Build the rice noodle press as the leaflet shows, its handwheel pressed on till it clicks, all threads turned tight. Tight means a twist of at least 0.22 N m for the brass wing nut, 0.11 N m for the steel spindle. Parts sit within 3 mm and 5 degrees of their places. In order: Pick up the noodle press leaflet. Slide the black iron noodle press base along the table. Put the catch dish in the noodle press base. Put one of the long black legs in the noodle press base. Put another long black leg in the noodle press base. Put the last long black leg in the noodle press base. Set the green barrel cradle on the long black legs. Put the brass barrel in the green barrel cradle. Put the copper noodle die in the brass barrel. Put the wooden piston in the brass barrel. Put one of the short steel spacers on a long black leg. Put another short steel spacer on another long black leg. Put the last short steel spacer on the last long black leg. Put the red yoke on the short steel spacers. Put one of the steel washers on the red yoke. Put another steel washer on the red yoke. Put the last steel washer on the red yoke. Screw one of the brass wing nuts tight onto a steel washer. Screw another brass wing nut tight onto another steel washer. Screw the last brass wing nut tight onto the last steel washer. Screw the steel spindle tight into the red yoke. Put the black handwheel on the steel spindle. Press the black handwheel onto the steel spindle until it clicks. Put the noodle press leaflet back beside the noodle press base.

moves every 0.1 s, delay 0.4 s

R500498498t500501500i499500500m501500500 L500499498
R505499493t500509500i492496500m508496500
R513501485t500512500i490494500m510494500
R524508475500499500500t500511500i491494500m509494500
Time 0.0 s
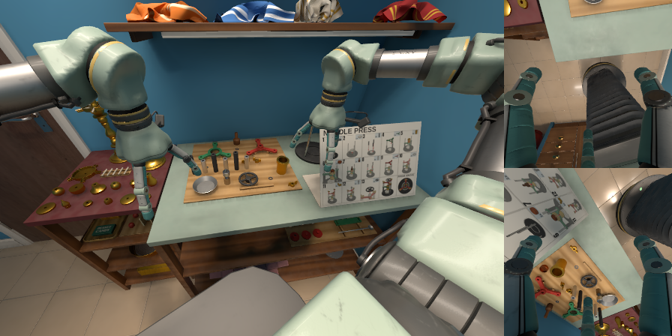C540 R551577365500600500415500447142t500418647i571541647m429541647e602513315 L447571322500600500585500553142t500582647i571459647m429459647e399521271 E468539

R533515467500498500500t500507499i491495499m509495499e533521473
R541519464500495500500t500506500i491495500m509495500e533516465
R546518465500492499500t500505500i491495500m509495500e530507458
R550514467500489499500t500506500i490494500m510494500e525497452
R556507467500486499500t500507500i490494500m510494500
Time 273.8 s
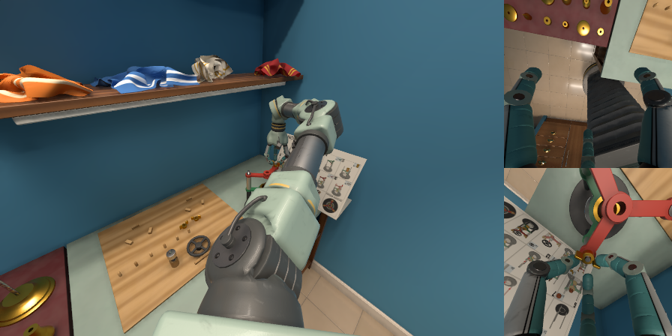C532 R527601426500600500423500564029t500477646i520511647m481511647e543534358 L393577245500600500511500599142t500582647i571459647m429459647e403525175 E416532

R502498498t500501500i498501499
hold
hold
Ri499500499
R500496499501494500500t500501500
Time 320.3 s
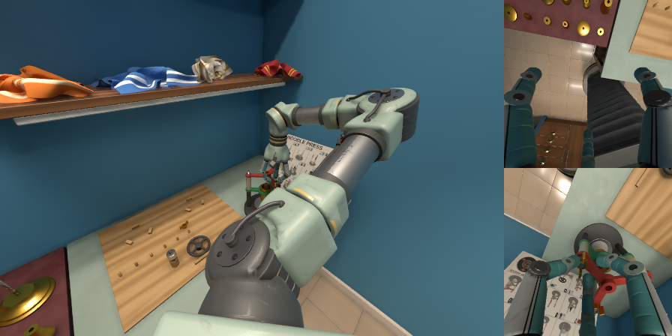C532 R522598388500600500425500566028t500478646i519512646m481511646e565523335 L393577245500600500511500599142t500582647i571459647m429459647e403525175 E416532

R508498498500428500500e499496498
R508498499500428500500e499497499
R507498501500429500500e499498500
R506499502500429500500e498498501
R506499504500429500500e497498502
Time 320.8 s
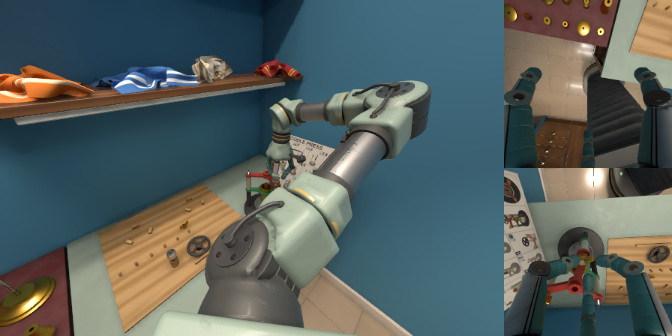C532 R524596387500600500404500471029t500477647i519512646m481511646e566521332 L393577245500600500511500599142t500582647i571459647m429459647e403525176 E416532

R505499504500428500500e497499503
R504498505500428500500e497499504
R502498505500431500500e496499505
R502498504500442500500
R501500503500457500500
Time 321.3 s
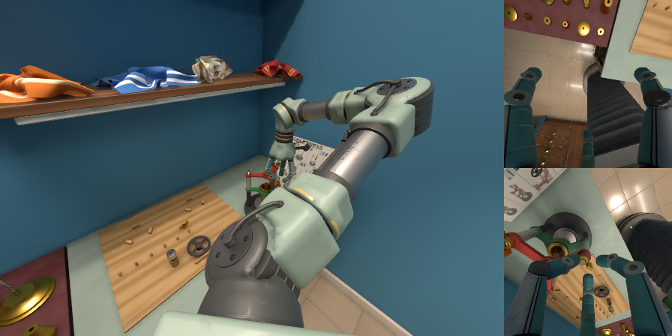C532 R526596387500600500476500403029t500477647i519512646m481511646e566519332 L393577245500600500511500599142t500582647i571459647m429459647e403525176 E416532

R501507501501476500500
R501514500501489501500
R501513499
hold
R500501499500500500500
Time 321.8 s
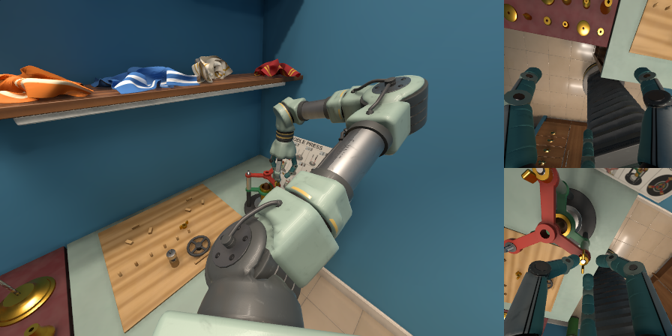C532 R527596390500600499563499422029t500477647i519512646m481511646e565519333 L393577245500600500511500599142t500582647i571459647m429459647e403525176 E416532

hold
hold
R501501497500510500500
R502503496500522500500
R502503495500542500500e503505500
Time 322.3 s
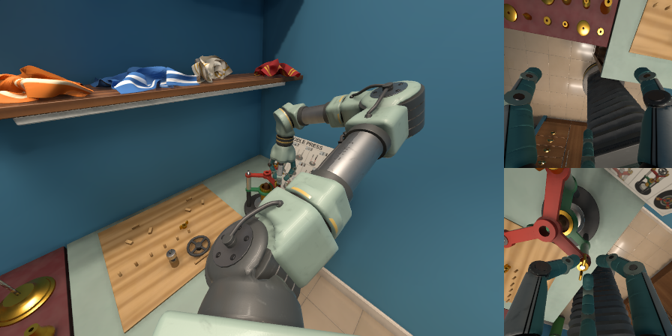C532 R527600390500600500570500429029t500477647i519512646m481511646e566521334 L393577245500600500511500599142t500582647i571459647m429459647e403525176 E416532

R501501494500556500500e503505499
R500499494500558500500e503505499
R499499494500552500500e502503499
R499499495500543500500t500501499m498498500e501502500
R499499496500538500500e501502501
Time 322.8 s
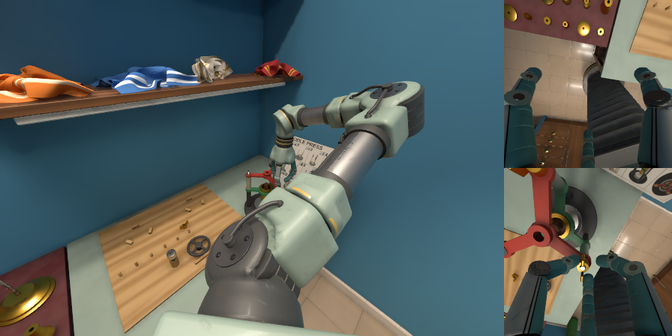C532 R527601389500600500554500416029t500477647i519512646m481512646e566522334 L393577245500600500511500599142t500582647i571459647m429459647e403525176 E416532

R499499497500536500500m497497501e500502502
R498499497500535500500
R498499497500535500500
R498499497500535500500t500502499
R498499498500535500500m496497500
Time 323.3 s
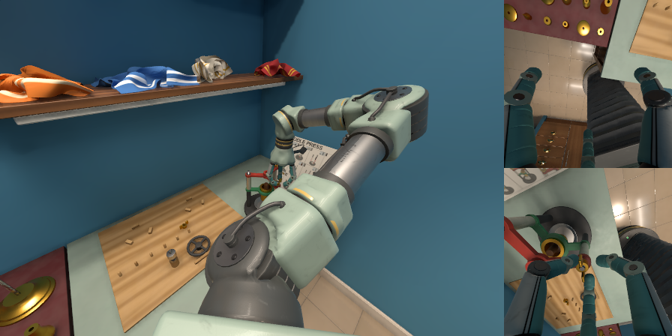C532 R526601387500600500484500401029t500476647i519512646m482512646e567523333 L393577245500600500511500599142t500582647i571459647m429459647e403525176 E416532

R498499498500535500500m496496500e500504502
R498499498500535500500t500503499
R498499498500535500500t500504499m495496500
R498499499500535500500m494495501
R498499499500535500500t500505499
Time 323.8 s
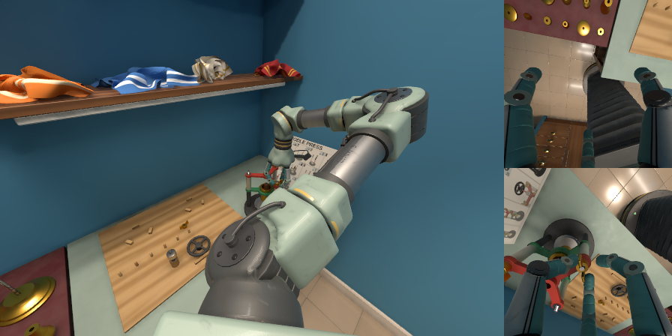C532 R525601387500600500438500422030t500476647i519512646m482513647e567523333 L393577245500600500511500599142t500582647i571459647m429459647e403525176 E416532

R497499499500535500500e499504504
R498499500500534500500t500506499m493494501
R498499499500528500500
R499499499500521500500t500508498m491493501
R500499499500515500500
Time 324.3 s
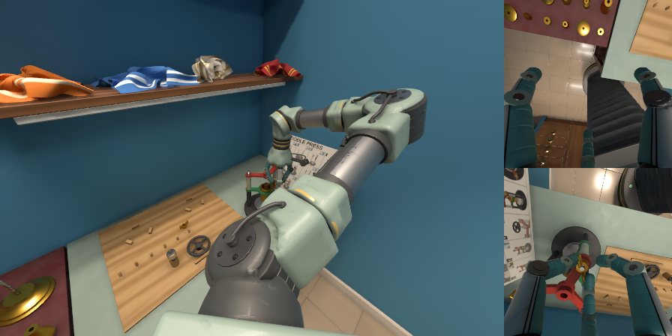C532 R524601387500600500408500461030t500475647i519512646m483513646e567524333 L393577245500600500511500599142t500582647i571459647m429459647e403525176 E416532

R500499499500513501500t500509497m490492501
R501498498500496500500m489492501
Rt500510497m489491501
Rt500510496m488491501
Rt500510496m489491500
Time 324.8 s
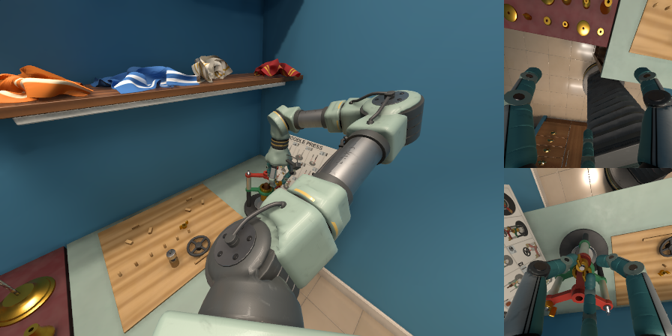C532 R523601387501600500400501497030t500474648i519512646m484514646e567525334 L393577245500600500511500599142t500582647i571459647m429459647e403525175 E416532

Rt500510496
R502498499500491501500
R503498498500473501500t500511496m489491501
R504492498500465501500t500505496i505502500m484494500
R503480499500473500500t500503496m485495500
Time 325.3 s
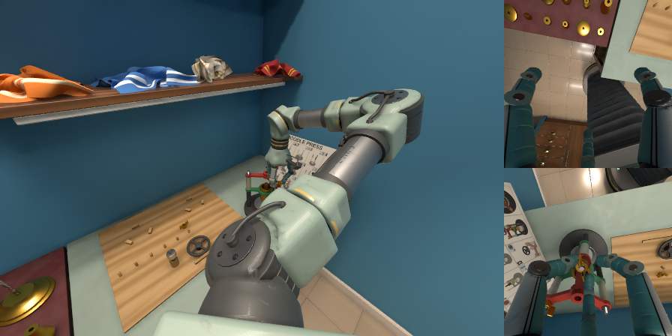C532 R523601387501600500400501493030t500476647i519512646m481512647e567525334 L393577245500600500511500599142t500582647i571459647m429459647e403525176 E416532

R497471500t500500497i504502500m487497499e495487498
R489470499t500499499m491496499
R474480496t500494502m504503500
R458493495t500494503m510507500
R441506493500499500500m510505500
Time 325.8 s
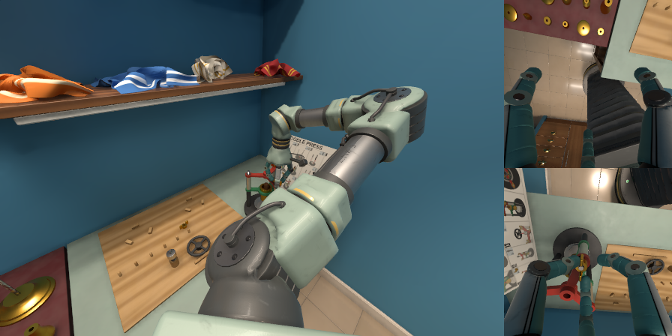C532 R524599386500600500407500462036t500479645i522513646m471510647e567523333 L393577245500600500511500599142t500582647i571459647m429459647e403525176 E416532

R430517492m507504500
R424525491500498501500e461520546
R422531491t500499500e455526548
R423533491e450530548
R424535491500499501500e443532546
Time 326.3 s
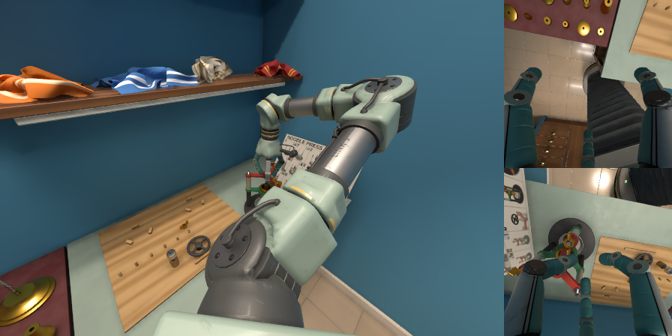C532 R511593386501600500408501460041t500473646i524514646m472512647e561519338 L393577245500600500511500599142t500582647i571459647m429459647e403525176 E416532

R425536491e441535542
R425537491500498500500e437539538
R426539491e435544533
R427540491501498500500e434550527
R429542492
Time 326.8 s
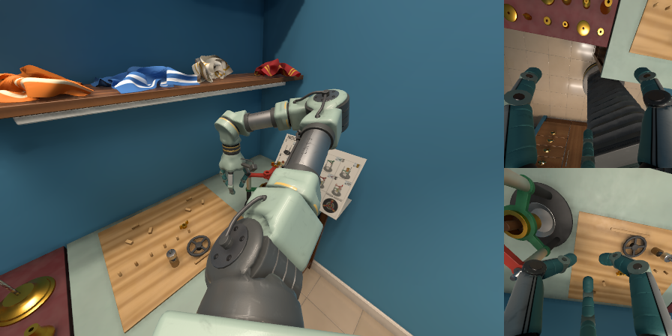C532 R479606382500600500409500458040t500472646i524514646m476514647e542529357 L393577245500600500511500599142t500582647i571459647m429459647e403525175 E416532

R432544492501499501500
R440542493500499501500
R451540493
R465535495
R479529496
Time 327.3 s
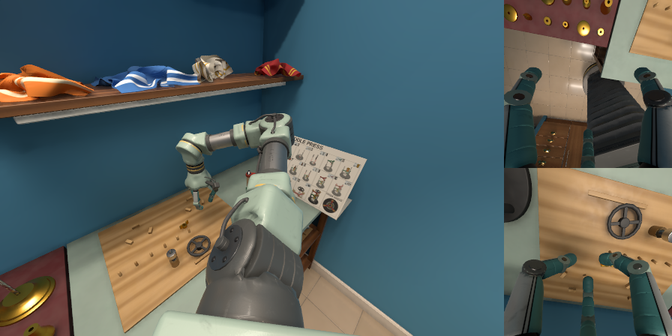C532 R447622379501600500410501456040t500472646i524514646m476514647e515547370 L393576245500600500511500599142t500582647i571459647m429459647e403525175 E416532

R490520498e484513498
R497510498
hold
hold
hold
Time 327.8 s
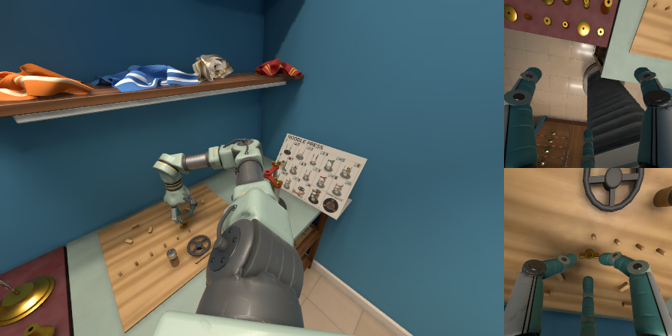C532 R427639377501600499411500455040t500472646i524514646m476514647e497566372 L394576245500600500511500599142t500582647i571459647m429459647e404525175 E416532

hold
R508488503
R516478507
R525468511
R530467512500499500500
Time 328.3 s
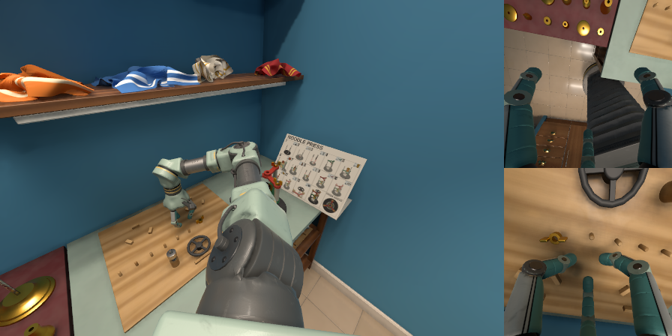C532 R426643377500600500411500455040t500472646i524514646m476514647e495567372 L393577245500600500511500599142t500582647i571459647m429459647e403525175 E416532

R530476512
R527490511
R521510508500499500500
R515524506
R510529503
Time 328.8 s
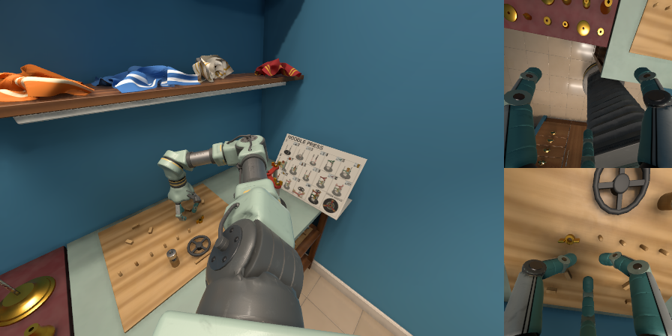C532 R433635380500600500411500455040t500472646i524514646m476514647e502561372 L394577245500600500511500599142t500582647i571459647m429459647e404525175 E416532

R505525501
R503515499
R501506499
hold
hold
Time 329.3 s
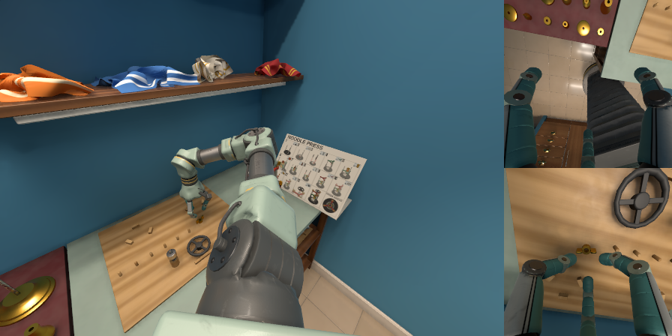C532 R441638384500600500411500454040t500472646i524514646m476514647e507556372 L393577245500600500511500599142t500582647i571459647m429459647e403525175 E416532

hold
R501510499
R502520499500499500500
R502527499
R501523499
R501514499
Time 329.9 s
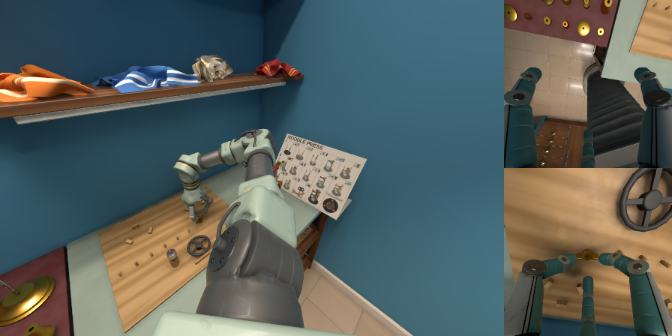C532 R441643384500600500411500454040t500472646i524514646m476514647e506557372 L393577245500600500511500599142t500582647i571459647m429459647e403525175 E416532

hold
hold
Rt500503500i497498500m504498500
Rt500511500i490494500m510494500
Rt500511500i490494500m510494500
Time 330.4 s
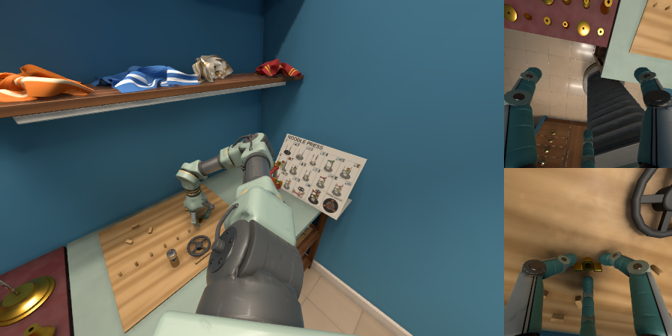C532 R441652384500600500412500453040t500472646i524514646m476514647e504561372 L393577245500600500511500599142t500582647i571459647m429459647e403525175 E416532

Rt500502500i497499499m503498499
Rt500505498i492496496m508495496
Rt500510496i487493494m513492493
Rt500512495i485492493m515491492
R501494499
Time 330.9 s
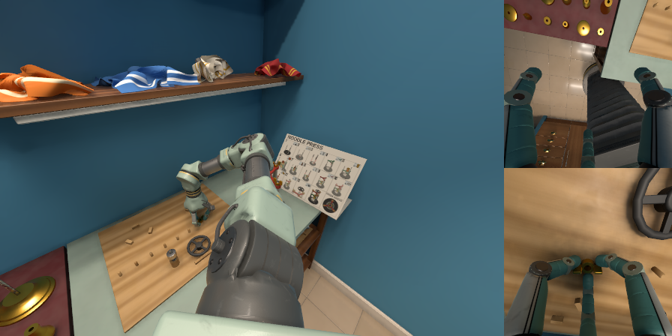C532 R441652384500600500412500453023t500481646i517510647m483510647e504561372 L393577245500600500511500599142t500582647i571459647m429459647e403525175 E416532

R501489499i488494494
R500483499
R501480499
R501484499
hold
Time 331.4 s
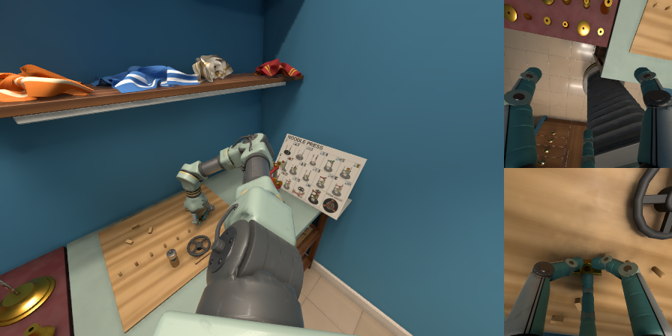C532 R441652384500600500412500453015t500484645i513507645m486508645e504561372 L393577245500600500511500599142t500582647i571459647m429459647e403525175 E416532

hold
hold
R509489502
R518479505500498500500
R530465510500489500500
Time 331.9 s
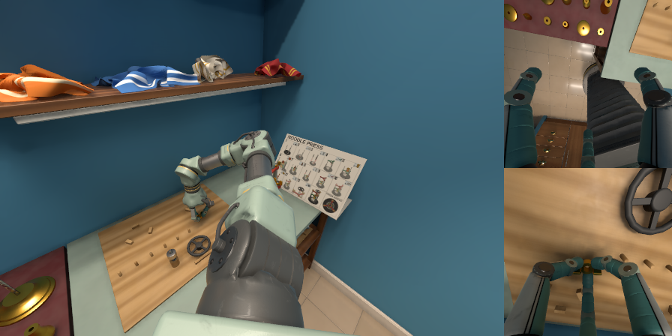C532 R441646384500600500412500453015t500484645i513507645m486508645e505558372 L393577245500600500511500599142t500582647i571459647m429459647e403525175 E416532

R536458512500477500500
R538456513500462500500
R535459512500452500500
R531464510500445500500
R528468510500443500500e521476491
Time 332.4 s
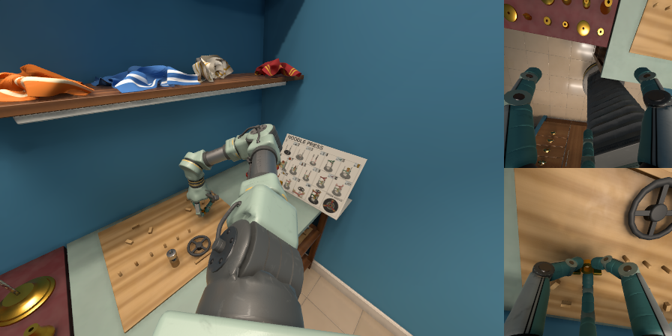C532 R447639386500600500415500448015t500484645i513507645m486508645e510553372 L393577245500600500511500599142t500582647i571459647m429459647e404525175 E416532

R526471509500442500500e517480492
R525472509500442500500e515482492
R524474508500442500500e512482492
R523475508500442500500e513483491
R522476508500442500500e511485492
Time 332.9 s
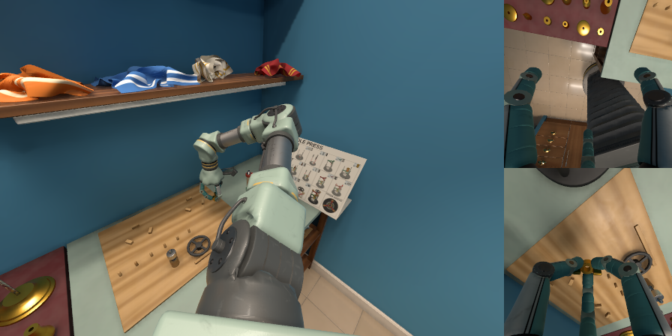C532 R461624392500600500470500405015t500484645i513507645m486508645e521539368 L393577245500600500511500599142t500582647i571459647m429459647e403525175 E416532

R521476508500441500500e510486492
R520477508500441500500e509486492
R520478507500441500500e509487492
R520479507500442500500e508489493
R520479508500442500500
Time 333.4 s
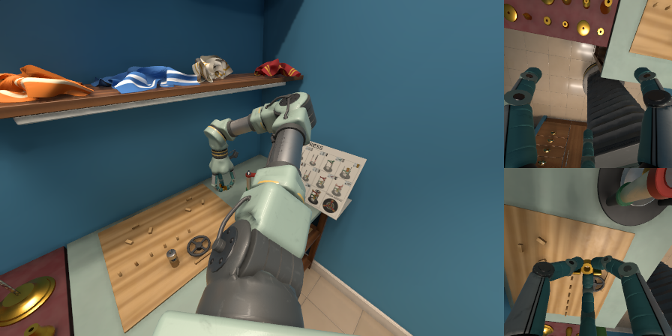C532 R470614396500600500551500414015t500484645i513507645m486508645e528531364 L393577245500600500511500599142t500582647i571459647m429459647e403525175 E416532

R519480508500442500500
R519481507500442500500i488495494m514491493
R519482507500442500500
R519482507500442500500
R519483508500442500500e506496495
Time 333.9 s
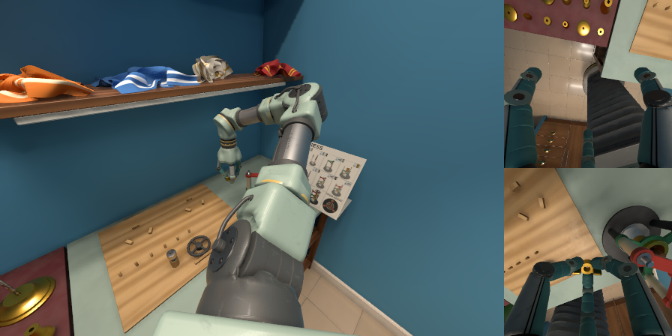C532 R478605399500600500598500482015t500484645i513507645m486508645e533525360 L393577245500600500511500599142t500582647i571459647m429459647e403525175 E416532

R519483508500442500500
R519485508500442500500
R519487508500442500500
R519490509500445500500
R519494510500452500500
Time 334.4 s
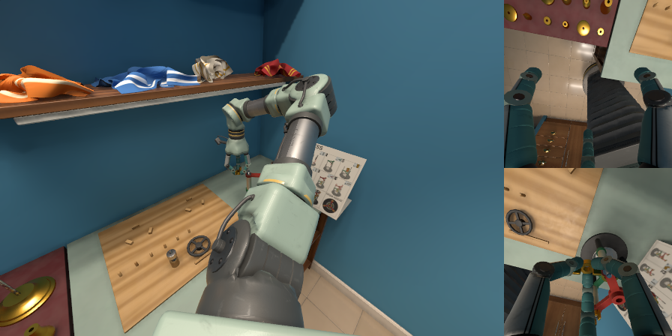C532 R486598403500600500579500561015t500484645i512507645m485508646e536520357 L393577245500600500511500599142t500582647i571459647m429459647e403525175 E416532

R515502508500467500500
R511509505
R505510501
hold
hold
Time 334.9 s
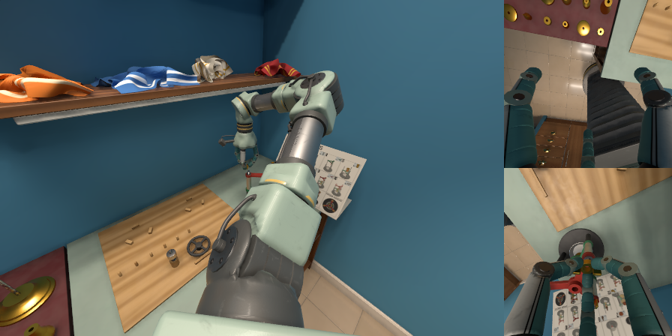C532 R493594407500600500513500599015t500484645i512507645m485508646e538519355 L393577245500600500511500599142t500582647i571459647m429459647e403525175 E416532

hold
hold
Rt499509496m515491491
R502500499
R502503499
R502504499
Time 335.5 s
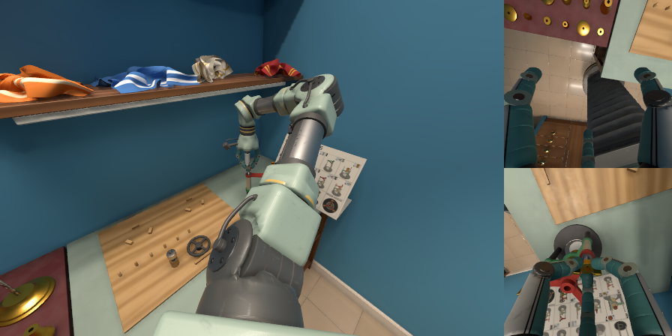C532 R495598408500600500504500600015t500484645i512507645m485508646e539520355 L393577245500600500511500599142t500582647i571459647m429459647e403525175 E416532

R501505498
R501504498
R501505498
R501504499
R501505499
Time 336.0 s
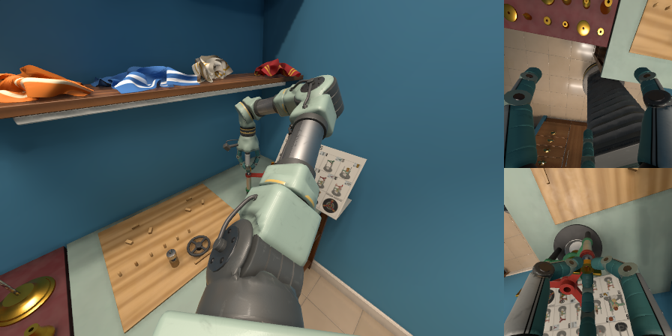C532 R495599408500600500504500600015t500483646i512507645m486508646e539521355 L393577245500600500511500599142t500582647i571459647m429459647e403525175 E416532

R501504499
R501504499
R501503498
hold
R501498499
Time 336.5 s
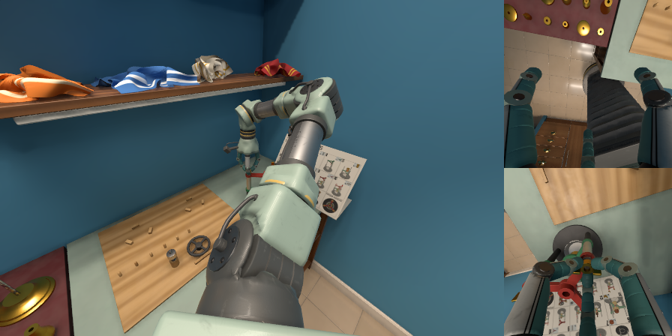C532 R495602408500600500504500600015t500483646i512507645m486508646e539522356 L393577245500600500511500599142t500582647i571459647m429459647e403525175 E416532

hold
hold
hold
hold
hold
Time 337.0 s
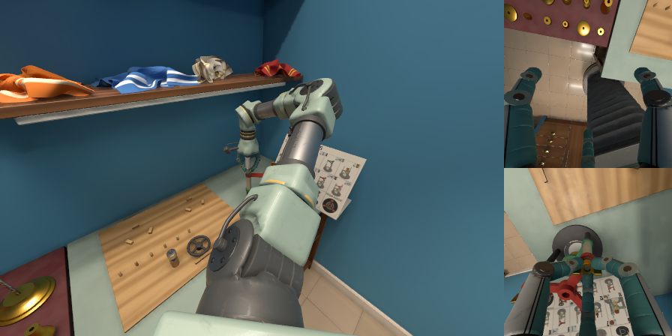C532 R495602409500600500504500600015t500484645i512507645m486508646e539522356 L393577245500600500511500599142t500582647i571459647m429459647e403525176 E416532

R501500499
R501501499500502500500
R501501499500515500500
R501501499500531500500
R501501500500549500500
R501501500501562500500
R501500500501570500500e498502502
R501500500501573500500
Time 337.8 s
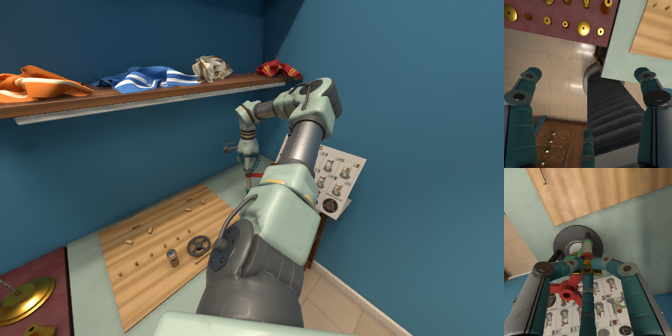C532 R495602409500600500512500599015t500484645i512507645m486508646e538522356 L393577245500600500511500599142t500582647i571459647m429459647e403525176 E416532

R501501500500573501500
R502501500500573501500
R502500499500573500500
R502500499500574500500
R501500499500574500500t499509496i490495494m515490491e497499501
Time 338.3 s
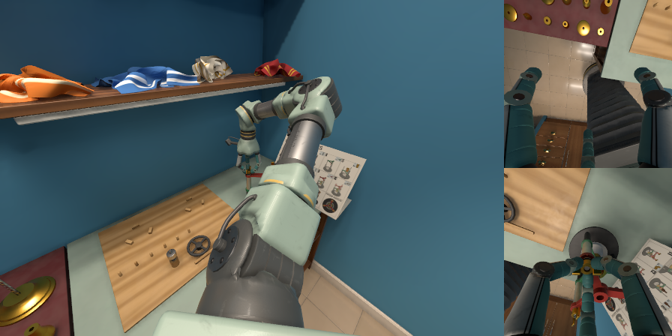C532 R496602409500600500586500552015t500484645i512507645m486508646e538522356 L393577245500600500511500599142t500582647i571459647m429459647e403525176 E416532

R501500499501574500500
R501500499500573500500
R502500499500573500500e496498501
R501501499500573500500
R501500499500573500500
